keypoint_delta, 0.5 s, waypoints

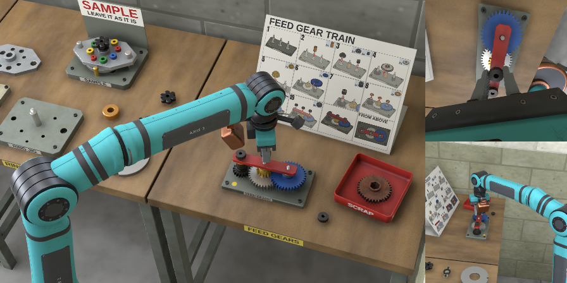R 22 1444 1154, 0 100 0, 3 0 -100, 27. Camera 1565, -6 77 64, 100 8 0

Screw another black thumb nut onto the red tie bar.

R496516498488499494510499507
